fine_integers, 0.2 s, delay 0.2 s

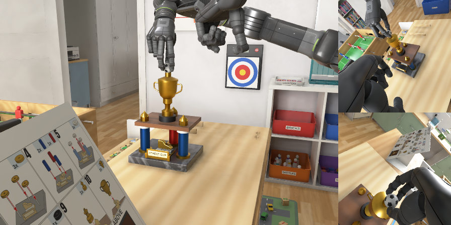R 560 -292 1032, -1 0 -100, 18 98 0, 17, tips 11 28 124, 28 60 126, 2 59 124, -10 43 55, -22 42 51. L 448 -42 1079, -12 -7 -99, -50 87 0, 28, tips 16 -17 107, 16 -76 108, 6 -44 74, -10 -40 66, -21 -39 60. Base. Camera 596 604 1125, -4 -97 -25, -100 5 0
55951,-29205,103177,-2785,-31140,-42,1725,1103,2754,12392,2824,6038,12582,225,5920,12388,-1007,4299,5544,-2183,4181,5059,44850,-4221,107893,7753,-29053,607,2757,1595,-1724,10696,1609,-7605,10781,626,-4357,7393,-968,-3987,6613,-2112,-3878,5954,0,0,0

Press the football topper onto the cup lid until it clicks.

56041,-29388,103166,-2745,-30998,115,257,2161,7523,9861,1862,3456,11405,526,3922,11334,-1043,4309,5591,-2143,4182,5067,45022,-4279,107885,7749,-29050,595,2750,1593,-1743,10698,1599,-7594,10779,628,-4358,7403,-973,-3982,6605,-2090,-3874,5958,15,1,5
